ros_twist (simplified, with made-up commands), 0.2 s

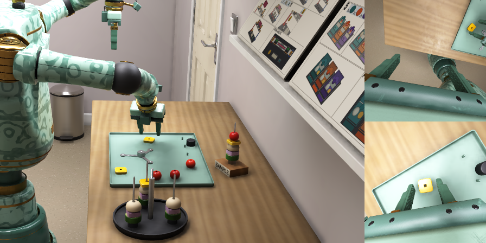R 473 106 45, 14 43 -89, 96 -30 1, 50. L 348 342 302, 0 0 -100, 0 -100 0, 110. Base. Camera 312 -1795 771, 13 93 -34, 99 -12 5

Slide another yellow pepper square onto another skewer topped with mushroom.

right_twist: {linear: {x: -0.006, y: 0.002, z: -0.079}, angular: {x: 0.00, y: 0.00, z: -0.08}}
right_gripper: {position: 0.050}
left_twist: {linear: {x: 0.000, y: 0.000, z: 0.000}, angular: {x: 0.00, y: 0.00, z: 0.00}}
left_gripper: {position: 0.110}
cmd_vel: {linear: {x: 0.000, y: 0.000}, angular: {z: 0.00}}
